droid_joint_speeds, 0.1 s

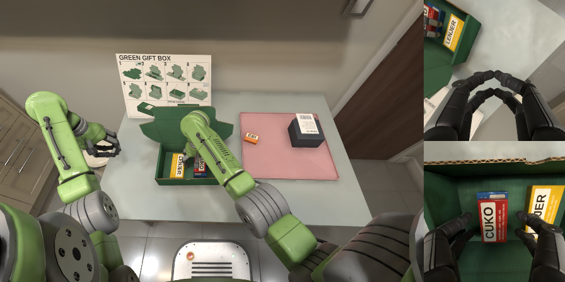R joints -33 -4 65 33 38 -115 -20, 469 53 42, 0 0 -100, -1 100 0, 77, tips 19 -47 146, 18 47 147, -18 47 147, -18 -47 147. L joints 32 -19 89 38 70 -143 -31, 456 364 159, 8 -22 -97, -49 84 -23, 0, tips 19 6 146, 18 -7 146, -18 -7 146, -18 6 146. Torso joints 740. Base. Head 0 57. Camera 103 2 773, 54 0 -84, 0 -100 0

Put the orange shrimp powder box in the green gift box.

[0.00, -0.05, 0.19, -0.01, 0.10, -0.18, 0.10, 0.38, 0.000, 0.000, 0.000, 0.000, 0.000, 0.000, 0.000, 0.000, 0.000, 0.000, 0.000, 0.000, 0.00, 0.00, 0.00, 0.00, 0.00, 0.00, 0.00, 1.00, 0.000, 0.000, 0.000, 0.000, 0.000, 0.000, 0.000, 0.000, 0.000, 0.000, 0.000, 0.000, 0.001, 0.000, 0.000, 0.00, 0.00, 0.00]
